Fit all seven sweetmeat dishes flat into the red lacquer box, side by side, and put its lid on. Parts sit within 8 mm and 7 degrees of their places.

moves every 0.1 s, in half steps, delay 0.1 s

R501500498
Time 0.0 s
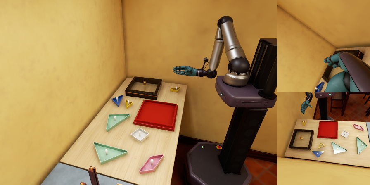C531 R572643558403501474475510596096t515488623i521606624m504606625r487607622l472604602e647562571

Rm500498500
Ri498500500m500481499r500489501l500498501
Ri496500500m500456485r500458494l502476507
Ri495500500m502445462r502437467l506446496
Rm502460457r503451448l507440468
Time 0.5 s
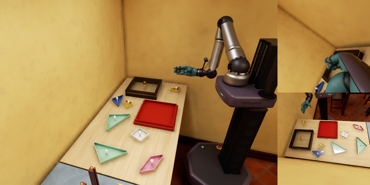C531 R572643558403501474475511596091t515488623i519605624m504583622r487589622l472597606e647562571

Ri498500500m502484470l505463455
Rm501496488l501490466
Rm500499494l500500486
Rt500501500i500499500m500500495r500500495l500501494
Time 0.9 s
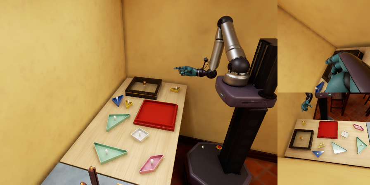C531 R572643558403501474475511596072t515488623i515605624m506544579r490540571l479538566e647562571

R503502505501500496500t500512501i500489501
R506510513503498491500t500515501i500487501
R510522527509496480500t500515501i500485501
R515534539512494470500t500513500i500486500
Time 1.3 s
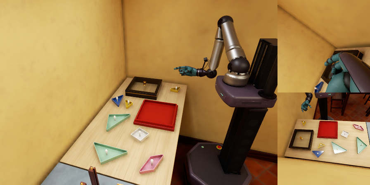C531 R572643559403503474475510596056t515498624i515595625m506544574r490540566l479539560e647561571

R519544551514492463500t500514500i500487500
R521548557516492457500t500513500i500488500
R520550559519492456500t500511500i500488500
R520552559519494454500t500509500i500494500
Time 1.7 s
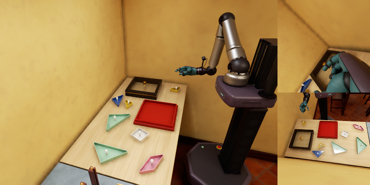C531 R575651566407522471472508596031t515515624i515578625m506544574r490540566l479539560e646555566

R520552559519494454500t500507500i500495500
R520552559519494454500t500502500
R520552559519494454500t500502499i500496499
R521554557521494454500t501512497i501487497m500500498r500501498l500500498
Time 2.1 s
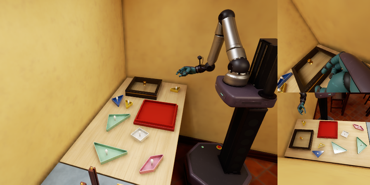C531 R579660576417548471470506595018t515524625i516570625m506544574r490540566l479539560e643550562

R521558557521496454500t500505499i500495499m500500499r500500499l500500499
R519562557521496454500t501511498i501490498m500500498r500500497l500500498
R517574556521496456500t499494502i499507502m500500502r500500501l501500501
R516586554520496458500
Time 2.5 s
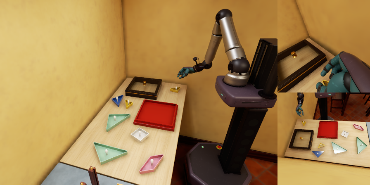C531 R582671585433570476468502595006t516532623i516562624m506544572r490540565l478539558e637550561

R513586542516496465500
R510578528510498476500
R506554515506500487500
R504530506
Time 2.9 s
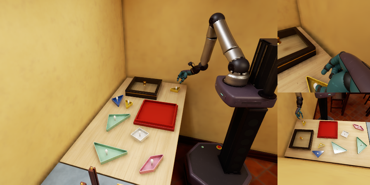C531 R585685593448584481466501594015t515526625i515568626m506544575r490540566l479539560e628557564

hold
hold
R501500498
hold
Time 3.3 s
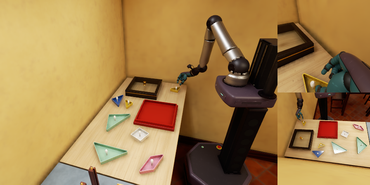C531 R586689594450585482467500594016t515525625i515569626m506544575r490540566l479539560e626560566

hold
hold
hold
R501498496
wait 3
R493508496
R485520493501500498500
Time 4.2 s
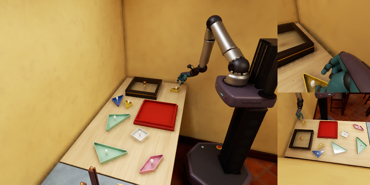C531 R585689594450585482467500594016t515525625i515569626m506544575r490540566l479539560e626560566

R474536489
R470546488t501507500i500495500
R476546490
R488538492t500506500i500494500
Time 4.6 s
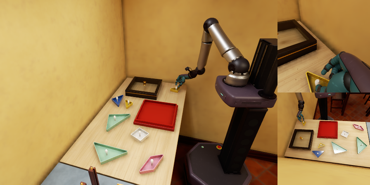C531 R582694593451585482467500594011t515529625i515566626m506544575r490540566l479539560e622564568

R495524496t500505500i500494500
Rt499500500i500494500
Ri501494500
R501500498t500504499i501497499
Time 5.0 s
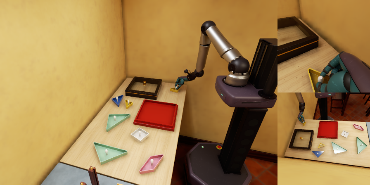C531 R580698592451585483467500594005t515532625i515560626m506544575r490540566l479539560e619569570

Rt501511497i501494497m500500498r500500498l500500499
Rt501515495i501490496m500500497r500500497l500500497
Ri501489496m500500497
Ri502488496m500500497r500500497l501500497
R501496498t501511497i502489497m500500497r500500497
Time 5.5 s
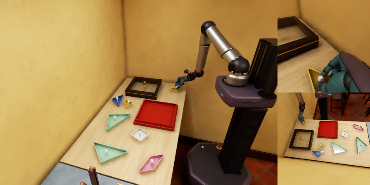C531 R580698592451585483467500594002t515535624i516559625m506544572r490540563l479539557e619569570

R499484491500502500500t501510498i502490497m500500497r500500497l501501498
R492470479500504500500t501509498i501491497m500500497r500500497l500500498
R480458447500512500500t501508498i501492498m500500497l500500498
R467456415500518500500t501505498i500495498m500500497r499501498l500501498
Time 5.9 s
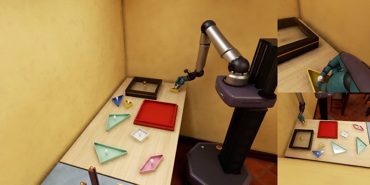C531 R580697591451585483468500595002t515534625i516559626m506544568r491540560l479540554e619567568

R455460388500526500500t501504499i501496499l500501499
R451468372500530500500m500499500r499501500l500501501
R450472365500532500500t501505499m500500501r500501501
R450476364500532500500i500495498
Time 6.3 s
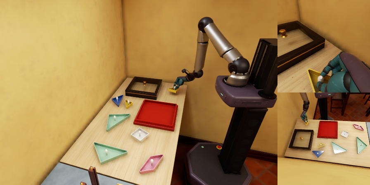C531 R573690576449585489480500598003t515534625i516560626m506544566r490541558l479541553e608560558

R450476364501532498500t501506498i500494498
R450476364501532498500t501507498i501493498
R451478362501532498500t501508498m500500499r500500499l500500499
R451480362500532500500t501507498i501492498
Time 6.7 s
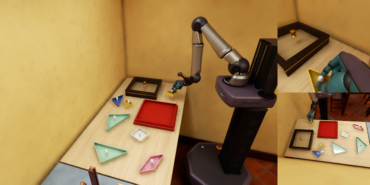C531 R564686555448585498497500600003t515534624i516560625m507544567r490542559l479541554e593557540

R451484366500532500500r500501499e453496394
R455488376500530500500m500500499e460504411
R464498398498524499500
R476504425498518499500
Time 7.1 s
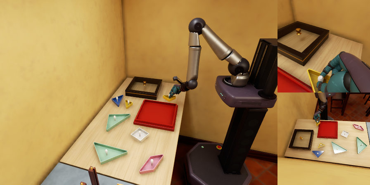C531 R555683534448585508514500599003t515534624i516560626m507544566r490542558l478541553e584556522

R487506456
hold
hold
hold
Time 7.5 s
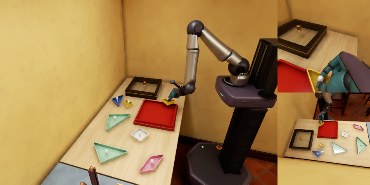C531 R552684524449585511522500598003t515534624i516559626m507544565r490542558l478541553e581558516

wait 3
R501498503
R501498504
hold
hold
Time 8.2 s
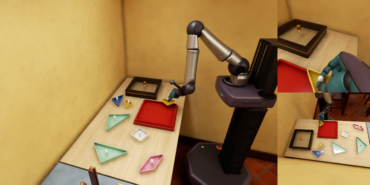C531 R552684524449585511522500598003t515534624i516559626m507544565r490542558l478541553e581559516

hold
R500508500504502499500
R500516500507506498500
R500526500
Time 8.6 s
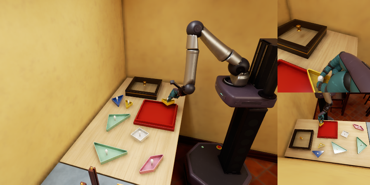C531 R552685524449585512523499597003t515534624i516559626m507544565r490542558l478541553e580559516

R502528501
R503528503503502499500
R504528506
R504524506
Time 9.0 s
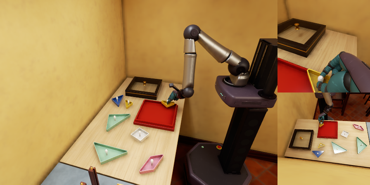C531 R551689525451586515525497597003t515534624i516559626m507544565r490542558l478541553e576564515

R503520505t501505499i501495499
R503512505t500502500i500498500
Rt500499500i500501500
R503502503t500498500i500504500
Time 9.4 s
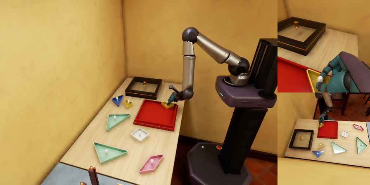C531 R552692525451586516525497597004t515532625i516559626m507544565r490542558l478541553e574567515

Rt500496499i499506499
Rt499492499i499509500m500500502r500500502l500500502
Rt499492499
Rt500496500i500504500m500499507r500497504l501498503
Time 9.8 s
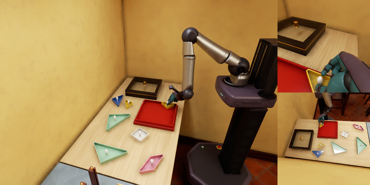C531 R552693525451586516525496597014t515526624i515567625m507544566r490542559l478541554e574568515

Rt500500501r500498504l501498503
Rm500500505r500499505l500499504
Rt500501500r500500502l500500502
Rm499501502r500500502l500500502
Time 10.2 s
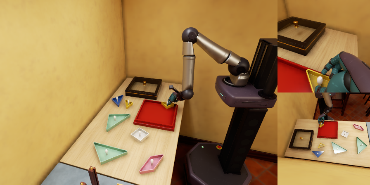C531 R552693525451586516525496597017t515524625i515569625m507543573r490540565l478539558e574568515

hold
Rm500500501
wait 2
R500480500
R495462496500496500500
R471452484499486502500
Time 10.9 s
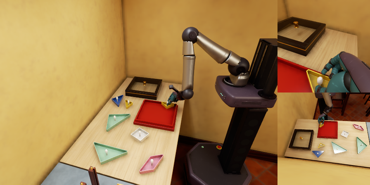C531 R552691525451586516525496597017t515524624i515569625m506543574r490540566l478539560e574567515

R443454469499474502500
R418470454497462501500
R404486445497456501500
R397498443497454501500
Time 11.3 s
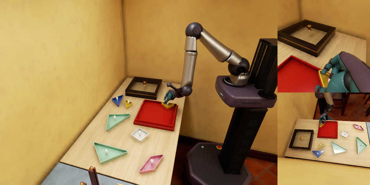C531 R542685520449585508510497599017t515524624i515569625m506543574r490540566l478539560e578561514

R395504440499452502500
R395506440499452502500
R395504440497450501500e487520500
R394504440497450501500e488520504
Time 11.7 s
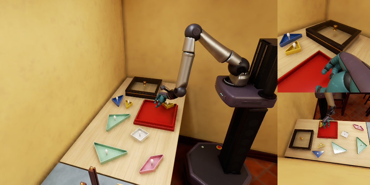C531 R525686510448585494484498599017t515524624i515569625m506543574r490540566l478539560e577562511

R393506442497450501500
R393506442497452501500
R393506442497452501500
R395506442497452501500
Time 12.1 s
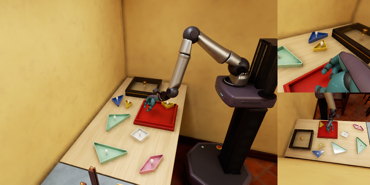C531 R507687499452585479458499591017t515524624i515569625m506543574r490540566l478539560e575565512

R399504443497454501500
R416504454497462501500
R438502465497470501500
R465500480
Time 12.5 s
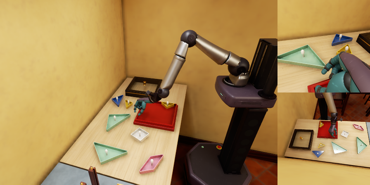C531 R492688490458585467438500578017t515524624i515569625m506543574r490540566l478539560e572570511

R482498492
R494498498
hold
hold
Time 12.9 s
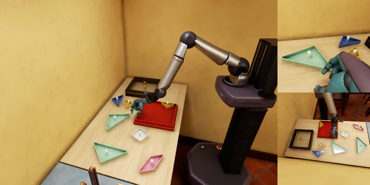C531 R488688488460584464433500575017t515524624i515569625m506543574r490540566l478539560e571572511

hold
B503506500
B507515500
B512526500
B517536500
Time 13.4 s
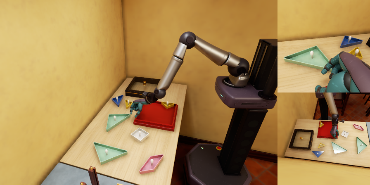C531 R486688485460584464434500575017t515524624i515569625m506543574r490540566l478539560e569572508

B520545500
B523551500
B525556500
B527558500
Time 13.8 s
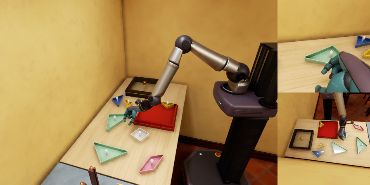C531 R476688464460584464433500575017t515524624i515569625m506543574r490540566l478539560e560572490

B527558500
B526556500
B524552500
B521546500
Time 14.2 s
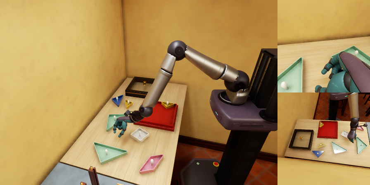C531 R462688439460584464434500575017t515524624i515569625m506543574r490540566l478539560e546572465

B517539500
B513530499
B509519499
B504508500
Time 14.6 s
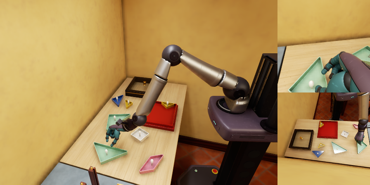C531 R454688424460584464434500575017t515524624i515569625m506543574r490540566l478539560e538572448

hold
hold
hold
hold
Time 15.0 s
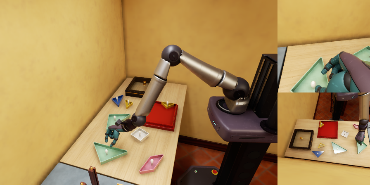C531 R454688424460584464434500575017t515524624i515569625m506543574r490540566l478539560e537572447

hold
hold
hold
R497508495
R491520489
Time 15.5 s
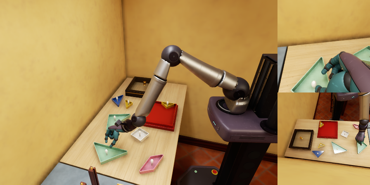C531 R454688423460584464434500575017t515524624i515569625m506543574r490540566l478539560e536572446

R483536482
R479546480t500505500i500495500
R486546485
R492536491t500505500i500495500
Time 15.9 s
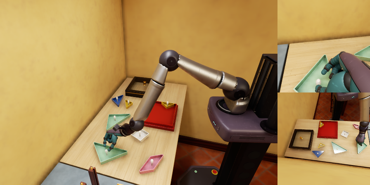C531 R451694421460584464434500575013t515527624i515567625m506543574r490540566l478539560e534577444

R499522497t500504500i500495500
Rt500504500i500495500
Rt500504500i501495500
Rt500504500i501495500
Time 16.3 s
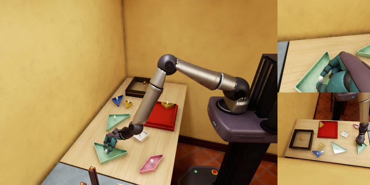C531 R450698420460584464434500575005t515532624i515561626m506543574r490540566l478539560e532582443

Rt500501500i500498500
Rt500505498i500494498m500500499r500500499l500500499
Rt501510496i502490496m500500497r500500497l501500497
Rt501512496i502488496
R502498501m500500497r500500497l501501497
Rt501512497m500500497r500500497l501501497
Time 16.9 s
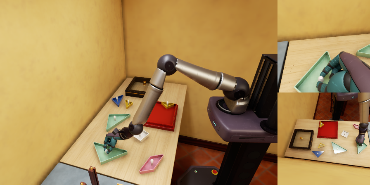C531 R450698420460584464434500575002t515534624i516559625m507544572r490540563l479539557e532582443

R502496501m500500497r500500497
R502484501t501511497m500500497r500500497l500500498
R503468503
R510442509502504501500i502489496m500500497r500501497l500500498
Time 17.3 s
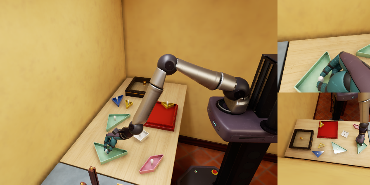C531 R450698420460584464434500575002t515534624i516559626m507544568r490540559l479540554e532582443

R521424520502510501500
R549420537500520500500t501510497m500500497l500501498
R572430557500530500500m500500497r499501499
R593450575500540500500m500501498l500501499
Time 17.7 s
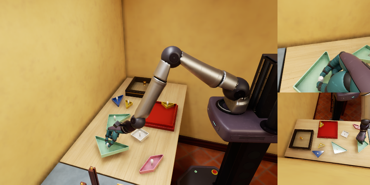C531 R454687423458584467439500579002t515534624i516559625m507544565r491541557l479540552e536572443

R603470582500546500500r499501499l500501499
R610484587500548500500m500501499r500502499
R612492587500550500500
R612496589501550498500
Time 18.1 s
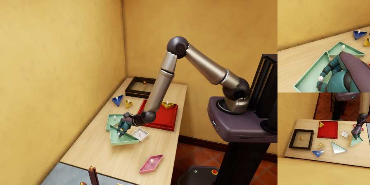C531 R470682437451584478460500592003t515534624i516559625m507545563r490543556l478542551e542562445

R612496587501550498500
R612498589501550498500e518482523
R612496589500550500500
R612498589500550500500
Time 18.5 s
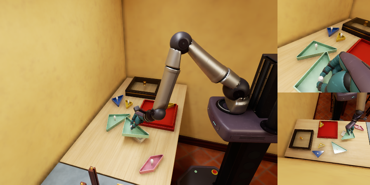C531 R488681451447585493486500599003t515534624i516559625m507545563r490543556l478542550e546558447

R612498587500550500500
R610498587500550500500
R610496589500550500500
R610496589501548498500
